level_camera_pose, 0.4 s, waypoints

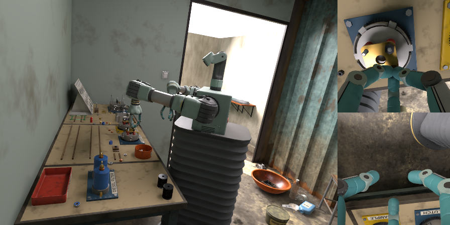R 48 418 1516, 0 100 0, -33 0 -94, 50, tips 0 -33 147, 28 17 146, -28 16 146. L -184 452 1327, 0 100 0, -64 0 77, 0, tips 0 6 144, 8 -4 145, -7 -4 145. Base. Camera 550, 3 24 97, 99 -13 0
R512605629500600500467500406050t500500500i500500500m500500500 L454613582500600500436500577000t500500500i500500500m500500500 B500500500

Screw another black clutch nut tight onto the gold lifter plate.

L454614582500600500540500592009t500487492i480511485m521512485
